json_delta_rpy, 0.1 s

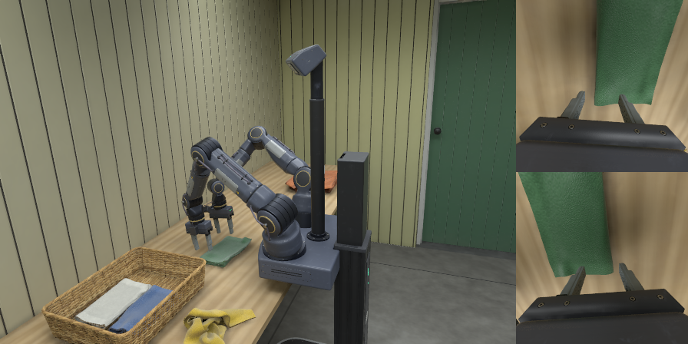R 458 -120 858, -13 0 -99, 99 -7 -13, 62. L 469 59 859, -14 1 -99, -99 7 14, 62. Base. Camera -362 1303 1612, 39 -88 -28, -92 -39 -5

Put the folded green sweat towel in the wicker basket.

{"right": {"position": {"x": 0.7, "y": 0.5, "z": -5.3}, "rotation": {"roll": 0.3, "pitch": 0.1, "yaw": 0.7}}, "left": {"position": {"x": -0.8, "y": 0.1, "z": -5.4}, "rotation": {"roll": 0.0, "pitch": 0.0, "yaw": 0.4}}}
